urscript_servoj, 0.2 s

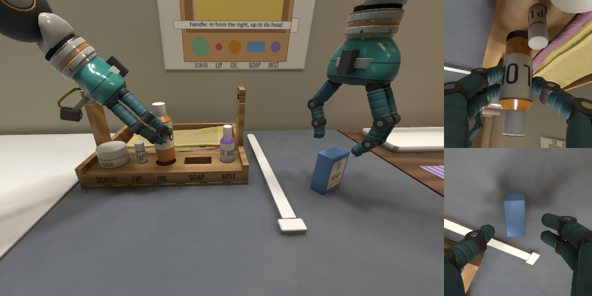R joints 113 76 -104 110 98 -66 -150, 473 -258 868, 1 0 -100, -91 -41 -1, 55, tips 0 -37 146, 12 35 147, -12 35 147. L joints 83 55 -64 91 -81 51 59, 567 52 865, 15 -62 -77, 97 25 -1, 31, tips 0 24 145, 12 -23 147, -12 -25 146. Torso joints 432. Base. Head -9 26. Camera 194 -14 998, 89 -14 -43, -15 -99 0
servoj([1.9805, 1.3235, -1.8125, 1.9141, 1.7163, -1.1546, -2.6231]) # right
rq_move(144) # right
set_thumb([0.000, -0.037, 0.146]) # right
set_index([0.012, 0.035, 0.147]) # right
set_middle([-0.012, 0.035, 0.147]) # right
servoj([1.4437, 0.9681, -1.1179, 1.5887, -1.4108, 0.8824, 1.0384]) # left
rq_move(193) # left
set_thumb([0.000, 0.024, 0.145]) # left
set_index([0.012, -0.023, 0.147]) # left
set_middle([-0.012, -0.025, 0.146]) # left
set_torso([0.432])
set_base([0.000, 0.000, 0.0000])
set_head([-0.1506, 0.4498])

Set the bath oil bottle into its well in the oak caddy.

rq_move(143) # right
servoj([1.4445, 0.9628, -1.1233, 1.5796, -1.4122, 0.8898, 1.0375]) # left
rq_move(222) # left
set_thumb([0.000, 0.014, 0.142]) # left
set_index([0.012, -0.015, 0.145]) # left
set_middle([-0.012, -0.017, 0.144]) # left
set_head([-0.1478, 0.4496])
